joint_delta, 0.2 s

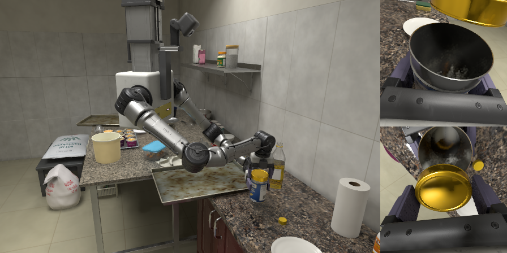R joints 56 11 -55 69 53 -97 -61, 605 -59 1018, -3 9 -100, 97 26 0, 84. L joints 39 14 -58 57 -41 35 -106, 605 -23 935, 34 -93 -14, -94 -35 0, 77. Torso joints 491. Base. Camera 646 -1164 1569, -32 90 -29, 94 33 1

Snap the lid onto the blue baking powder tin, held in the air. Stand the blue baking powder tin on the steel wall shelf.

R504465499468501513500491 L501497500498500499500490
